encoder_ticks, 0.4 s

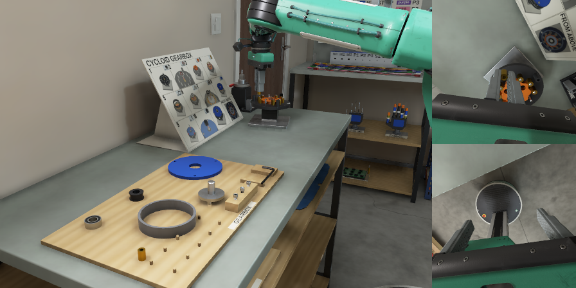R joints 142 42 -100 125 -44 89 -100, 347 -140 377, 0 1 -100, 0 -100 -1, 110. L joints 102 11 -106 71 -74 82 -66, 676 8 146, 0 0 -100, 84 -55 -1, 12. Torso joints 619. Base. Camera -23 1126 403, 59 -74 -33, -78 -62 0
3667,2525,912,3473,1549,3065,909,110,3211,2172,843,2859,1203,2976,1301,12,619,0,0,2048

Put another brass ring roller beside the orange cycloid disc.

3667,2524,912,3473,1549,3064,909,110,3181,2019,866,2668,1206,3005,1215,0,619,0,0,2048
